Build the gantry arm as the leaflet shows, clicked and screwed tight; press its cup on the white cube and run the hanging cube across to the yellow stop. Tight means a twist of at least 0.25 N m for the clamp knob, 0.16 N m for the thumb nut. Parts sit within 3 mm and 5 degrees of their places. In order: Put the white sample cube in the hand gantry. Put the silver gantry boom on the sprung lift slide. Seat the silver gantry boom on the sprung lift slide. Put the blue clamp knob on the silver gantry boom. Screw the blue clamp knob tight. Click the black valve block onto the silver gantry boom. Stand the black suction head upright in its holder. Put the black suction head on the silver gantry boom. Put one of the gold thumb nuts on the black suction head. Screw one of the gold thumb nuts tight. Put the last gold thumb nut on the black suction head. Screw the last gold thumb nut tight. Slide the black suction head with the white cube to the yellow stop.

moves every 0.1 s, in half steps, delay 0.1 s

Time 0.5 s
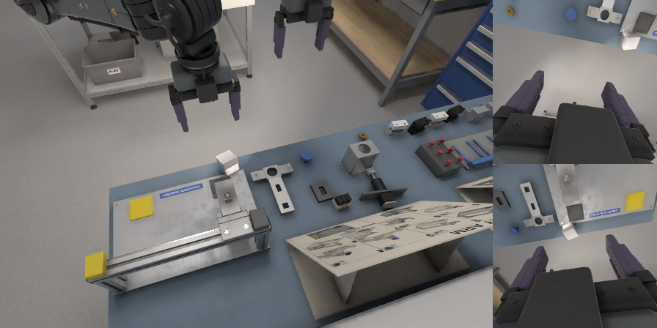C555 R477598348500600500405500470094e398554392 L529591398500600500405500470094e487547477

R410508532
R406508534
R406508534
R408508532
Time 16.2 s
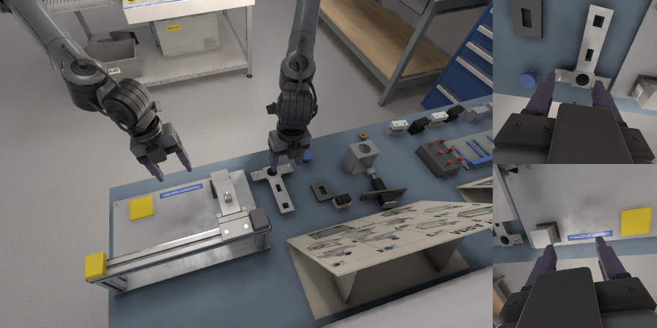C555 R447634338519598491406515470063e378552400 L522659355500600501404501471060e537563435

R415454471502500504500e494492513 L480548478
R417454472505500509500e504504495 L491524489
R418456473507500514500e509514476 L498506496
R430462478507500514500e491510448
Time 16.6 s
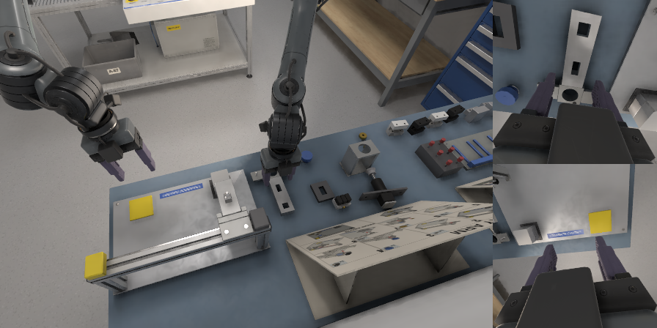C555 R429624332512599494405510470063e378551400 L520664352500600500404500471060e535564429

R440470481507500514500e452492418
R444472479506500515500e413460385
R449476483507500514500e407438378
R455480488508500512500e427436394
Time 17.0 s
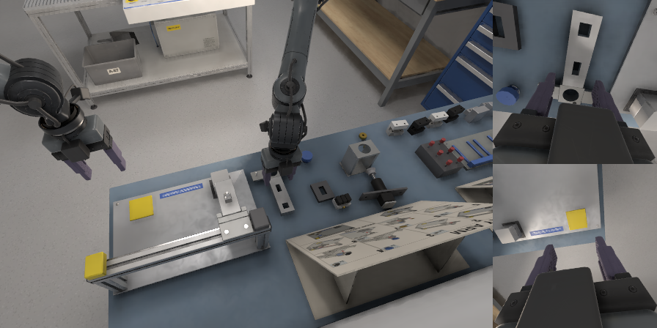C555 R417618328502600498405501470063e362544379 L520664352500600500404500471060e535564430

R473488495e460458435
Re487484476
hold
hold
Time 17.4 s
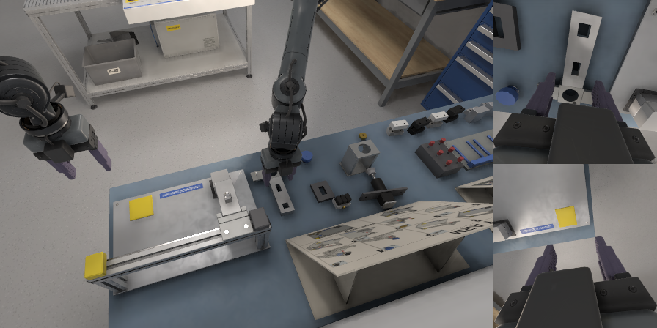C555 R415617328500600500405500470063e357538371 L520664352500600500404500471060e535564430

L500524497
L500546497
L500548497
L501540498
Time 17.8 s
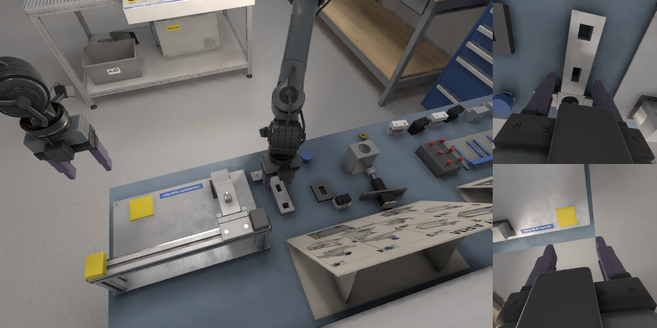C555 R415617328500600500405500470063e357538371 L520672352500600500404500471060e534565425

L500524500
L500508500
hold
L502500501500498500460
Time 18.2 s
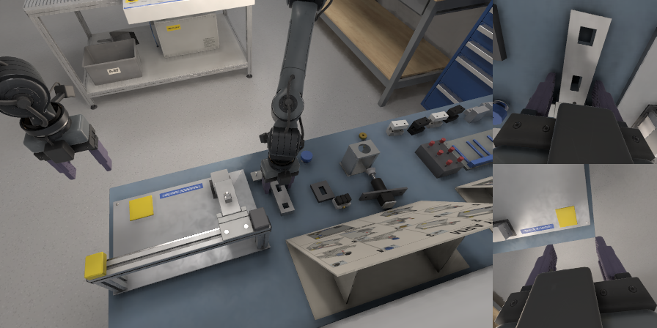C555 R415617328501600500405500470063e357538371 L521675352500600500404500471060e534565423

L500500500500498500460
L500500500500500500460
hold
L500500500
